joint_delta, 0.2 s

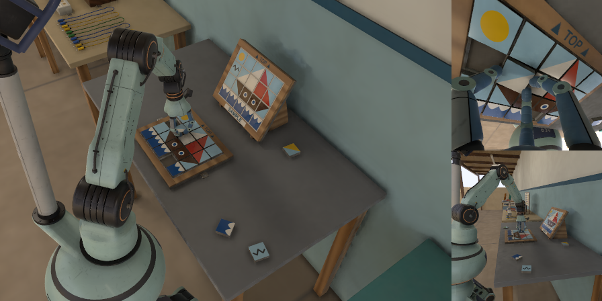R joints -24 32 100 -14 48 143, 433 170 41, -6 -16 -99, -33 -93 17, 37, tips 0 -53 147, 11 7 146, -12 7 146. Torso joints 270. Base. Camera -298 -577 1074, 54 40 -74, 60 -80 1

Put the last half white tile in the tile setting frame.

R500499500500500500523t500479497i508505499m492505499 B500500500
